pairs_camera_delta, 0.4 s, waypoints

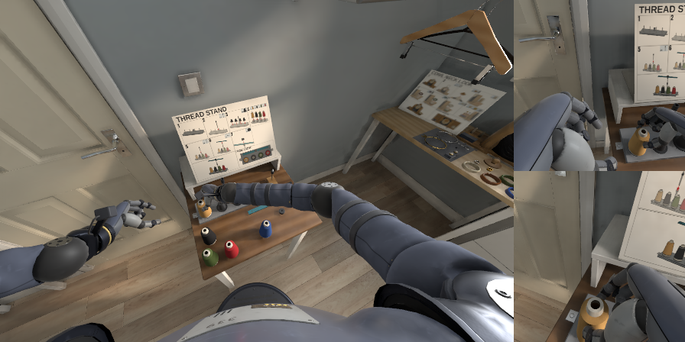R -236 142 740, -47 71 52, -44 -70 57, 23, tips 15 21 124, 15 71 125, 7 45 63, -10 43 56, -22 42 51. L -319 135 530, 47 26 84, 59 62 -52, 27, tips 15 -18 124, 15 -76 125, 6 -43 74, -10 -40 66, -21 -40 59. Base. Camera 766, 0 -64 -77

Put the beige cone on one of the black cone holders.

R: position x=+1 y=-5 z=-7 rotation rx=+0.0 ry=-0.2 rz=+0.3 grip=+4 thumb thumb_x=+0 thumb_y=-3 thumb_z=+0 index index_x=+0 index_y=+3 index_z=+0 middle middle_x=+0 middle_y=+0 middle_z=+0 ring ring_x=+0 ring_y=-1 ring_z=+0 little little_x=+1 little_y=-1 little_z=+0 | L: position x=+0 y=+0 z=+0 rotation rx=-0.3 ry=-0.5 rz=+0.6 grip=+1 thumb thumb_x=+0 thumb_y=+0 thumb_z=+0 index index_x=+0 index_y=+0 index_z=+0 middle middle_x=+0 middle_y=+0 middle_z=+0 ring ring_x=+0 ring_y=+0 ring_z=+0 little little_x=-1 little_y=+0 little_z=-1 | base forward=+0 left=+0 turn_left=+0.0
